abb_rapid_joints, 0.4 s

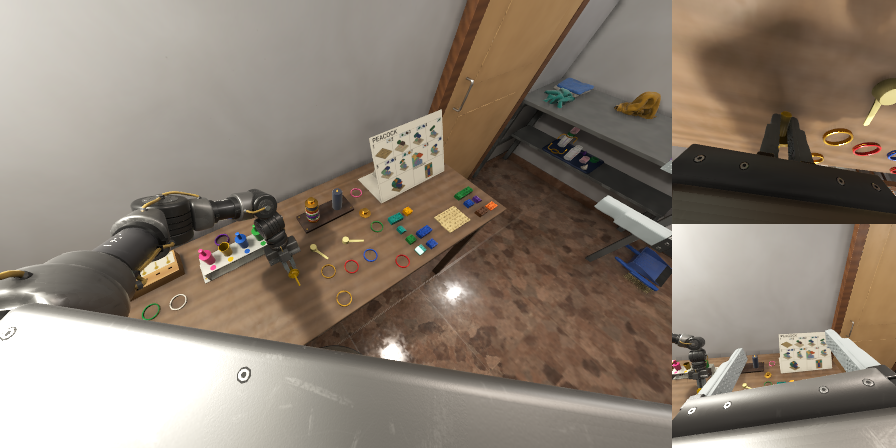R joints -29 57 64 142 -45 7 -101, 409 -396 583, 84 53 -7, 53 -81 23, 110. L joints 55 30 -90 70 -67 1 -17, 433 218 43, -29 -27 -92, 62 -79 3, 12. Torso joints 911. Base. Head 8 55. Camera 123 9 816, 57 8 -82, 14 -99 0
T_ROB_R: MoveAbsJ [-28.6,57.1,64.2,141.8,-44.6,7.3,-100.6], vmax, fine, tool0;
T_ROB_R: g_MoveTo 110.0;
T_ROB_L: MoveAbsJ [55.2,29.6,-90.0,69.8,-67.1,1.2,-16.7], vmax, fine, tool0;
T_ROB_L: g_MoveTo 11.9;
Set_torso [910.7];
Set_base [0.0,0.0,0.0];
Set_head [8.0,55.1];

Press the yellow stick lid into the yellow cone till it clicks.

T_ROB_R: MoveAbsJ [-28.6,57.1,64.1,141.6,-44.6,7.4,-100.7], vmax, fine, tool0;
T_ROB_L: MoveAbsJ [52.7,51.3,-85.1,104.5,-52.1,-19.3,-23.0], vmax, fine, tool0;
T_ROB_L: g_MoveTo 0.0;
Set_head [7.9,55.0];
